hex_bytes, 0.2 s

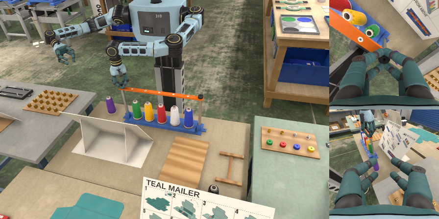R -622 626 1276, 64 40 -65, -71 0 -70, 28, tips 18 -22 131, 19 22 131, -19 22 131, -19 -22 131. L -293 711 1090, 0 100 0, -93 0 -36, 0, tips 19 4 130, 19 -5 130, -19 -5 129, -19 5 130. Base. Camera 968, -4 64 77, 100 7 0

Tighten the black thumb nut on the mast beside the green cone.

800800800800800800C0C8008008008008008008008008008008008007FF7FB82B80480097FFFF8008008008008117E88008107F18007EE7EE800800800
